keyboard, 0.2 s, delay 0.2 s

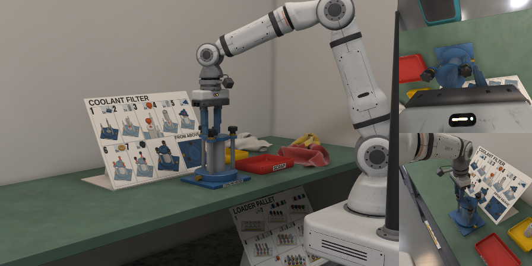R 33 230 1499, 0 100 -1, -77 0 -64, 36. Camera 401, 0 16 99, 100 1 0

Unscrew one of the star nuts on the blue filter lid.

> e25
